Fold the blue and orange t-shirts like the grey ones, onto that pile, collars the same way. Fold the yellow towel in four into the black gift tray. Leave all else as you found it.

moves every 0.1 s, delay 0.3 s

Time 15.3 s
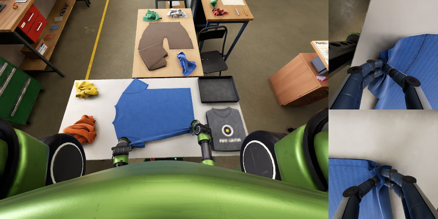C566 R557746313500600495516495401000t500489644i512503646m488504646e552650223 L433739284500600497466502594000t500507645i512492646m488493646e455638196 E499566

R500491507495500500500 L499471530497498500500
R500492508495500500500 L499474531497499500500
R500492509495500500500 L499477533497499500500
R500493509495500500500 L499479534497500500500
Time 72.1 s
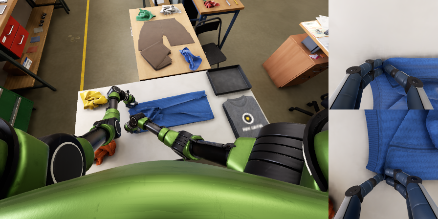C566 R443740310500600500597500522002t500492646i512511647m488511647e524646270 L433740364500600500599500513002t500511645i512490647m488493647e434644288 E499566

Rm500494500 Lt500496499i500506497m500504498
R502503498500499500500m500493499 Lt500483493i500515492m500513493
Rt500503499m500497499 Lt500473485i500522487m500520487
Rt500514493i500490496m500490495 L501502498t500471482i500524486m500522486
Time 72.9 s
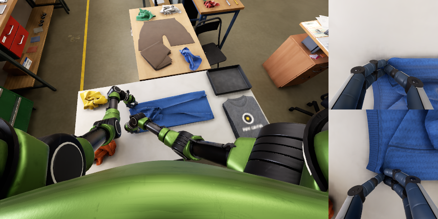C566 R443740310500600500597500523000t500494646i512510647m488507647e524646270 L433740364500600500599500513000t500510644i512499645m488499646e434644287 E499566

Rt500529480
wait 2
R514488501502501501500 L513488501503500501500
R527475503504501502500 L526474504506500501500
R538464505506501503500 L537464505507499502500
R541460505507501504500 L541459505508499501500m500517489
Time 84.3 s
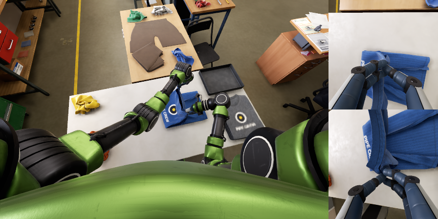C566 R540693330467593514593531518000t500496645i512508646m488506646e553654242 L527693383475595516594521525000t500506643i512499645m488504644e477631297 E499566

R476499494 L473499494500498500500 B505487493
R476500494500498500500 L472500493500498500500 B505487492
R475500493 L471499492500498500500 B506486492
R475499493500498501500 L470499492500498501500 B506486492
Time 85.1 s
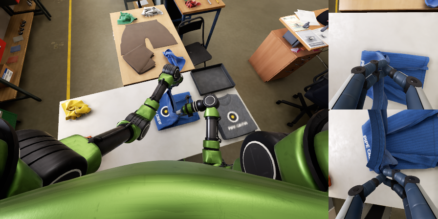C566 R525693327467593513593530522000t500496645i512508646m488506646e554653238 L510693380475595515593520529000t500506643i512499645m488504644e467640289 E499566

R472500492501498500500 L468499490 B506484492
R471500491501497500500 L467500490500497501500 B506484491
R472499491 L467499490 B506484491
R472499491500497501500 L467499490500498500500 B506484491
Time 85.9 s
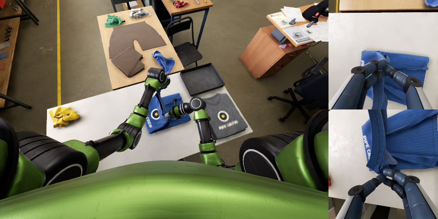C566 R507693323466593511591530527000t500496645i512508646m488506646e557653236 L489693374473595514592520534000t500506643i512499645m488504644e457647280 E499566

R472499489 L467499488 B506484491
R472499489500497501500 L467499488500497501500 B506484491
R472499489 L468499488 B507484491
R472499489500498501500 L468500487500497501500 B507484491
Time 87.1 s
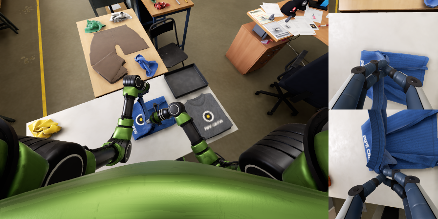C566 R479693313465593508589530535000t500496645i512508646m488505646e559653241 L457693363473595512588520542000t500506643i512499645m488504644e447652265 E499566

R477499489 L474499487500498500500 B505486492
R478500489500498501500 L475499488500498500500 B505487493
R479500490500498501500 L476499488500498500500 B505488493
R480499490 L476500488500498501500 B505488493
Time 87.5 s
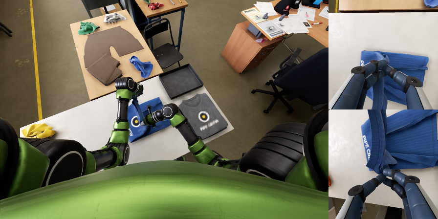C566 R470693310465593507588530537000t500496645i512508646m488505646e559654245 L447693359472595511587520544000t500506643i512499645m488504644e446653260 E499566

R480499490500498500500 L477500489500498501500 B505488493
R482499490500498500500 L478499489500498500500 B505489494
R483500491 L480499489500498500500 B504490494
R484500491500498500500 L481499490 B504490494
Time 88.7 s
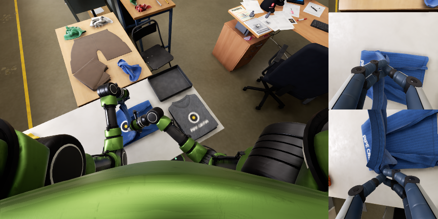C566 R453693302464593505586530542000t500496645i512508646m488505646e553654250 L427693350472595510585520549000t500506643i512499645m488504644e443654253 E499566

R493499495500499500500 L492499495 B502495497
R495499496500499500500 L494499496500499500500 B502496498
R496499497 L495499496 B501498498
R497499497 L496500497 B501498499
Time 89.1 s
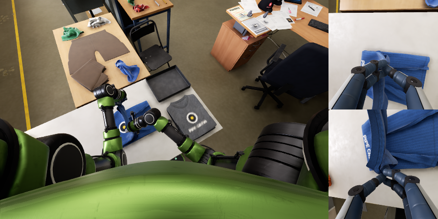C566 R450693300464593505585531542000t500496645i512508646m488505646e552654251 L423693348471595509584521550000t500506643i512499645m488504644e443654251 E499566

R497499498 L497500497
hold
hold
hold
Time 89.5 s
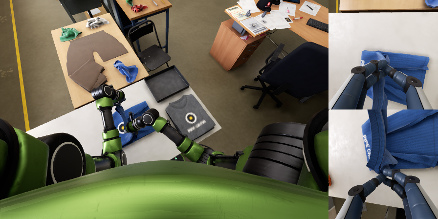C566 R448693299464593504585531543000t500496645i512508646m488505646e551654251 L421693347471595509584520550000t500506643i512499645m488504644e443654251 E499566

hold
hold
R509510504498499502500 L509510506497499503500
R517521510495498504500 L518521512493499506500
R527531516493498505500 L528530517490498509500
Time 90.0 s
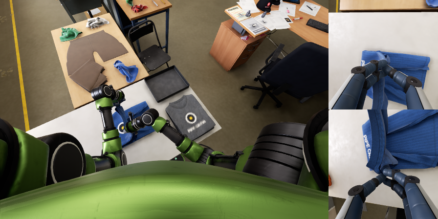C566 R447693299464593504585531543000t500496645i512508646m488505646e551654252 L421693347471595509584520550000t500506643i512499645m488504644e443654251 E499566

R532535519491498506500 L533534519488498511500
R535536520491498506500 L536535520488498512500
R536537520491498507500 L537536520488498512500
R535536519491498507500 L537536520488498512500
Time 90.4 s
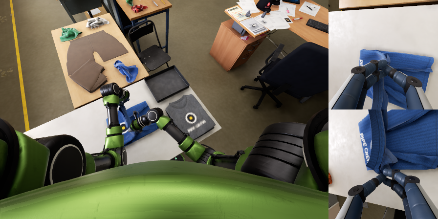C566 R453700303461592499583536543000t500496645i512508646m488505646e552654252 L426700351465594501581530550000t500506643i512499645m488504644e443653255 E499566

R535537519491498507500 L536536520488498512500
R535537520491498507500 L536536520489498512500
R534536520491497507500 L535535520489497512500
R528529516493498506500 L529529515491498511500t500478486
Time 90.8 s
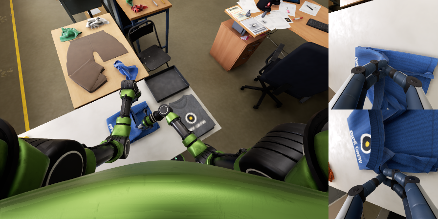C566 R464712309454588487578547540000t500497645i512508646m488505646e552654253 L437713357452587486574549546000t500506643i512499645m488504644e445651268 E499566

R522521512495498504500 L522521511493498508500
R516516508496499503500 L516516507495499506500
R514513506497499502500 L514514506496499505500
R513513506497499502500 L513514506496499504500
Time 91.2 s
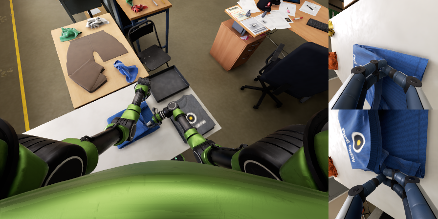C566 R474724315447582478573557537000t500497645i512508646m488505646e549653260 L448724363441576474565564541000t500506642i512499645m488504644e452644288 E499566

R511510505 L511510504497499503500
R507506504498499501500 L506504502498499502500
hold
hold
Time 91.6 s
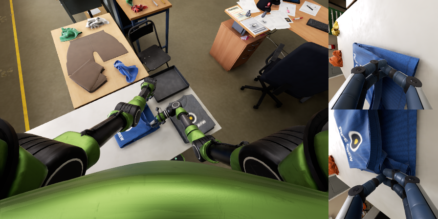C566 R479728318445579474571561536000t500497645i512508646m488505646e548652267 L453729366437571469560570538000t500506642i512499645m488504644e458634302 E499566

hold
hold
hold
L500499498
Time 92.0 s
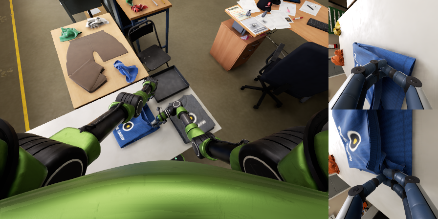C566 R480729318445578472570562535000t500497645i512508646m488505646e547651270 L453730366436570468559572537000t500506642i512499645m488504644e461626310 E499566

hold
R500499499e501504498 L500498498e498512491
Re502508495 Le496523484
Re503514493 Le495532480
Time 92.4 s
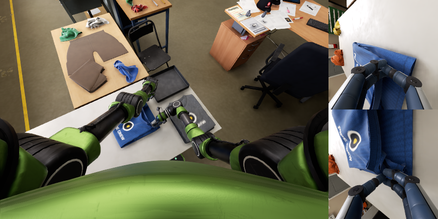C566 R480729318445579472570562535000t500497645i512508646m488505646e547651270 L453730366436570468559571537000t500506642i512499645m488504644e461626311 E499566

Re503518491 L500497498e495533481
Re503521490 Le495534483
R500499499e504524489 Le496535484
Re504527489 Le496535486
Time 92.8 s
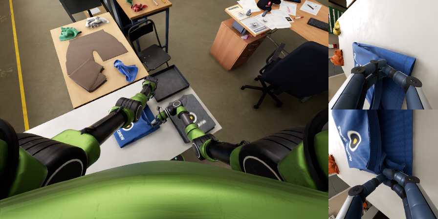C566 R480726318445579472570562535000t500497645i512508646m488505646e548651268 L454726366436570468559571537000t500506642i512499645m488504644e460632304 E499566

Re504528490 Le497535488
Re503528490 Le497534490
Re503528492 Le498532492
Re503526493 Le498530494
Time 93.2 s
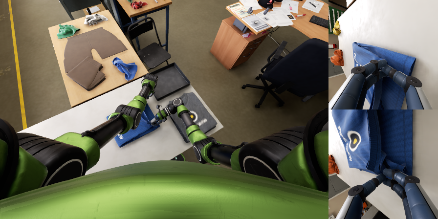C566 R480719318445579472570562535000t500497645i512508646m488505646e549651265 L454719366436570468560571537000t500506642i512499645m488504644e458634300 E499566

Re502524494 Le499526496
Re502521496 L500500499e499522497
R500500499e501518497 Le499518498
Re501514498
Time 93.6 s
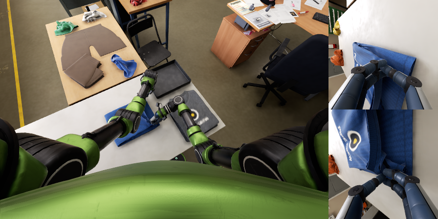C566 R480711318445579472570562535000t500497645i512508646m488505646e550652261 L454711366436570468560571537000t500505642i512499645m488504644e457637296 E499566

L500500499
hold
hold
hold
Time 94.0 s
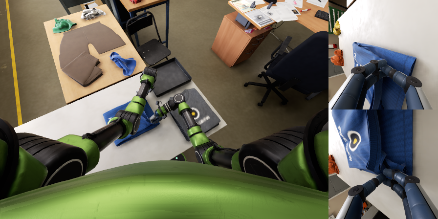C566 R480705318445579472570562535000t500497645i512508646m488505646e551653260 L454705366436570468559571537000t500505642i512499645m488504644e457639295 E499566

R506506503499499501500 L505506503498499502500
R511512506498499503500 L511512506496499505500
R516517509496499504500 L516517510495498507500
R517518510496499504500 L517517509495498507500
R513512507 L512511505496499505500
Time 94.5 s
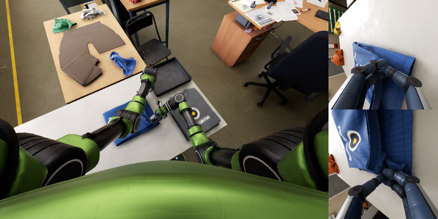C566 R482706319444578471569563535000t500497645i512508646m488505646e551653262 L455706367435568466557573536000t500505642i512499645m488504644e459637299 E499566

L507505501
hold
hold
R499500498
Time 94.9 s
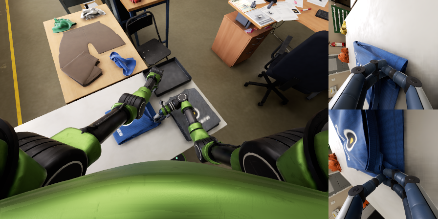C566 R485711321441574468567567533000t500497645i512508646m488505646e550652265 L459711369431561461552579533000t500505642i512499645m488504644e464626309 E499566

hold
hold
hold
L500499499
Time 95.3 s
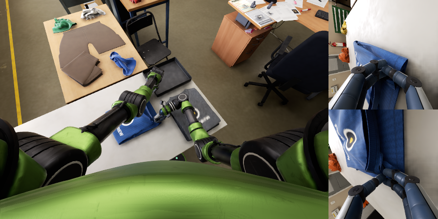C566 R486711322442574468567567533000t500497645i512508646m488505646e550652266 L459711369431561461552579533000t500505642i512499645m488504644e465624311 E499566

hold
R500500499
hold
hold
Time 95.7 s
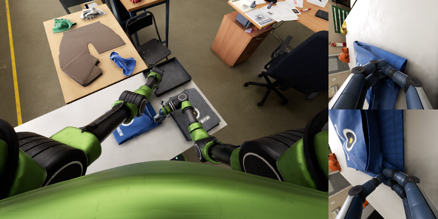C566 R486711321442574468567567533000t500497645i512508646m488505646e550652266 L459711369431561461552579533000t500505642i512499645m488504644e465624311 E499566

hold
R501498500t500524484i500482490m500481489 L501498499501500499500t500482489i500516490m500512492
R503497501t500503495i500499497m500500496 L502496500501500498500t500500498i500497498m500493500
R504496501500500499500t500480501i500519501m500521501 L504495501501500498500t500522503i500479501m500472503
R505496501t500473502i500526502m500528501 L504495501501500498500t500530504i500474502m500467503
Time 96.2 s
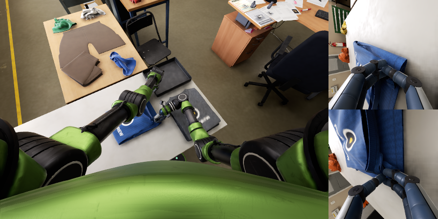C566 R486711321442574468567567533000t500497645i512508646m488505646e550652266 L459711370431561461552579533000t500505642i512499645m488504644e465624311 E499566

R504496501501499499500t500468502i500526502m500527501 L505495501501500498500t500529504i500471502
R505496502501499499500t500482500i500514500m500515500 L504496501501500498500t500514501i500482501m500483500
R504496502t500492500i500508500 L504496501502500498500t500506500
R505496502501500499500i500505500m500504500 L504496501502500498500t500505500
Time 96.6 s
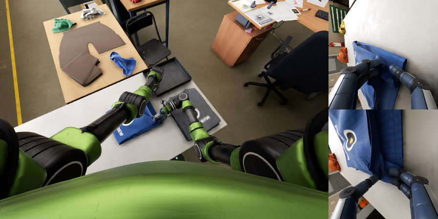C566 R487710322442575468567566533040t500472646i512529647m488529647e550652266 L461710370433564462554577534039t500530645i512475647m488474647e465625310 E499566

R505496502 L505495501501500498500
R505495502501501498500m500501500 L506494502502500497500t500504500
R506490502501502494500i500499500m500499500 L507490503504500493500t500504500
R507485503502504489500t500503500i500498500m500498500 L508484503506500489500
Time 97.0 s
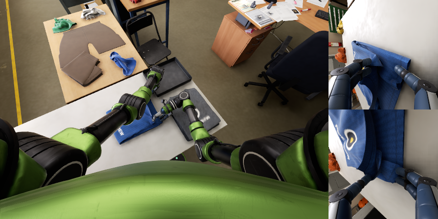C566 R489709323443576468568565535054t500464646i512536647m488535647e551652266 L462709371434566463555575535051t500534645i512466647m488466646e465627309 E499566

R507481503503506486500t500507498i500494499m500495499 L508480503508500486500
R507479503504507485500t500500499i500498500m500499500 L508478503509500485500t500501500
R508479503504507485500t500498500 L507478503509500485500t500499500
R508479504504507485500t500496501 L507479503508500485500t500498500
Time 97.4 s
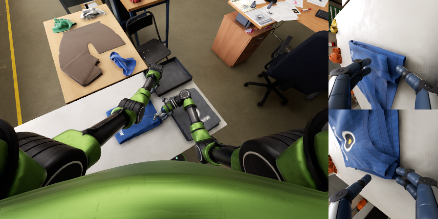C566 R491705324448581471573559533052t500466646i512536647m488535646e551652264 L464706372440573467562569538055t500537645i512466647m488466646e463630305 E499566

R505480502503508485500 L504480502508501484500t500498500
R502481499503509485500 L501481501508501483500t500498500
R500482498504510485500 L498481500508502483500
R499482497504510485500 L497481499508502483500
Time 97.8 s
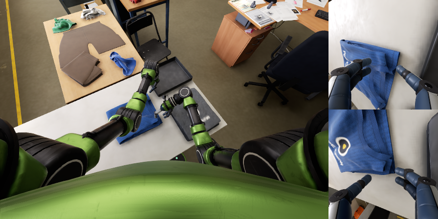C566 R494698326463591479586542528052t500465645i512534647m488534646e552653259 L468698374456586476574550545054t500537645i512466647m488466646e457638296 E499566

R499482497505511486500 L497482499508503483500
R499482497505511486500 L497482499508503483500
R500482497506511486500 L498482499508503484500
R500483497506511487500 L497483499508503485500
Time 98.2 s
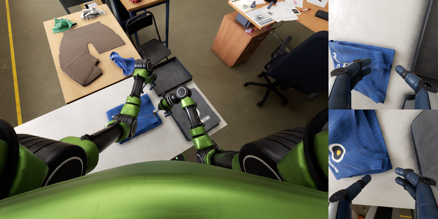C566 R495693326476596486594527520052t500464645i512534647m488534646e552653256 L468693375471594484582533547053t500536645i512466647m488466646e454642291 E499566

R500488497504508491500 L498488500506502489500
R500493498502504495500 L499493499
hold
R500499500
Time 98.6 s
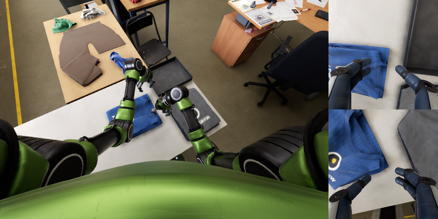C566 R495688326490599495599511509052t500464645i512534647m488534646e552654253 L467688375489599494588513546053t500536645i512466647m488466646e449645286 E499566

hold
hold
R498505497500503500500t500502500i500498500m500498500 L495506500499506501500t500497500i500502500m500502500
R496509496500506500500t500506499i500495499m500496499 L489512501498513503500t500488498i500510498m500509499
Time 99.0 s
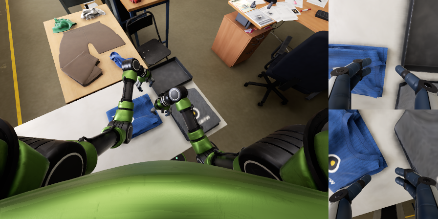C566 R495687326492600496599508507052t500464645i512534647m488534646e552654253 L467687375492600496589509546053t500536645i512466647m488466646e448645285 E499566

R495513495500508500500t500502500i500498500m500498500 L486517501497518504500t500497500i500503500m500503500
R495514495500508500500t500499500i500501500m500501500 L485518501497520504500t500487497i500511498m500511498
R495515495500508500500 L485518500497520503500t500504501i500497501m500498501
R495515494500508500500 L486517500498521502500
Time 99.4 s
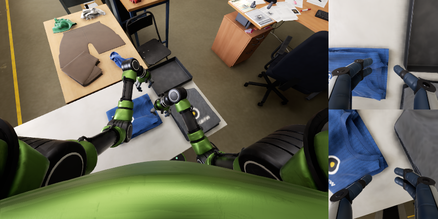C566 R494689325492600496600508502046t500468645i512531646m488531646e553654252 L465690376489599495593512535040t500528644i512472646m488471646e448644287 E499566

R495514494500508500500 L488516500498521501500m500495501
R496514494501508500500 L489516499497521500500
R496514494501508500500 L490515499497521499500
R497514495501508500500 L491514499497520498500
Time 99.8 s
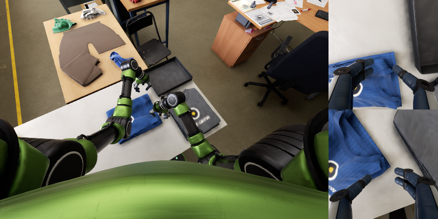C566 R492693324492600496600508494050t500466645i512533646m488533646e554654249 L460695376485599495598515515043t500531645i512470647m488470647e447643289 E499566

R497513495501508500500 L492514498498520496500
R497513495501508500500 L493513497498520495500
R497513494501508500500 L494512496498520494500
R498513494501508500500 L495512495498520494500
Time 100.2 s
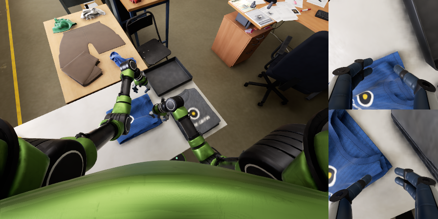C566 R491699322492600498598508484050t500466645i512533646m488533646e556654246 L457701376486599495598514488046t500532645i512469647m488469647e445641294 E499566

R498513494501507501500 L497511494498520493500
R498513494502507501500 L498510494498519492500
R499513494502507501500 L499509493498519491500
R499512495502507501500 L499508492498518490500
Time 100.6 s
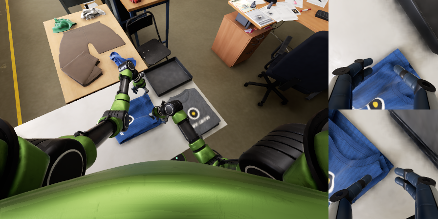C566 R490703321492600500597508475050t500466645i512533646m488533646e558654243 L455706375492600496593506465046t500532645i512469647m488469647e444639297 E499566

R499512495502506501500 L500506491498518489500
R499511494502506501500 L501506491498516489500
L501503494499511492500
R500504497 L501501496
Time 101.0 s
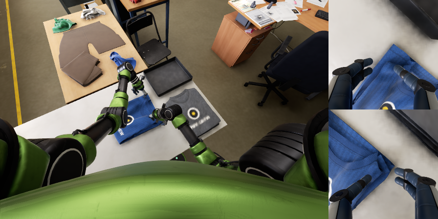C566 R489708319491600502594510468050t500466645i512533646m488533646e560653241 L455709372502600494584495446046t500532645i512469647m488469647e442636300 E499566

hold
hold
hold
hold
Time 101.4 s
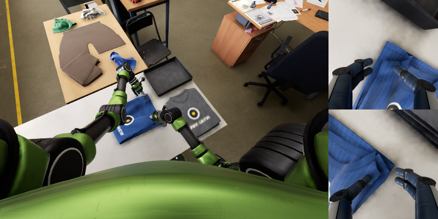C566 R489710318490599504593510465050t500466645i512533646m488533646e561653239 L455710371508599493578489438046t500532645i512469647m488469647e441635302 E499566

R500503498 L499504500500503500500
R500507498 L498508500500506500500
R501510497 L497511500501508499500
R501511497 L498510500501509499500
L498507499
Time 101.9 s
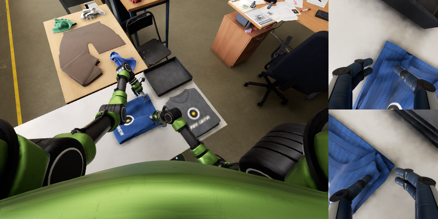C566 R489710318490599504593510465050t500466645i512533646m488533646e561653239 L455711371508599492577489437046t500532645i512469647m488469647e441635302 E499566

hold
R500501499
hold
hold
